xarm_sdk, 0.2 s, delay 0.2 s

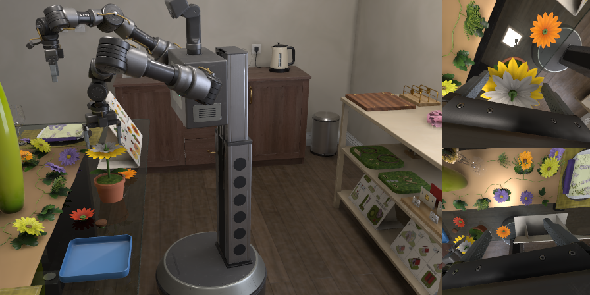R 622 -160 434, 0 0 -100, 0 -100 0, 110. L 457 150 225, 0 0 -100, -99 -16 0, 110. Base. Camera 460 1817 833, -26 -89 -37, -96 28 -1
right.set_servo_cartesian([622.0, -159.8, 433.8, 180.0, 0.1, 0.0])
right.set_gripper_position(850)
left.set_servo_cartesian([457.1, 149.8, 225.0, -180.0, 0.0, -81.1])
left.set_gripper_position(850)
base.move(0.0, 0.0, 0.0)

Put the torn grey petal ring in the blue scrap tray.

right.set_servo_cartesian([621.4, -160.1, 434.3, 180.0, 0.1, 0.0])
left.set_servo_cartesian([456.2, 149.3, 221.2, -179.9, 0.0, -81.1])
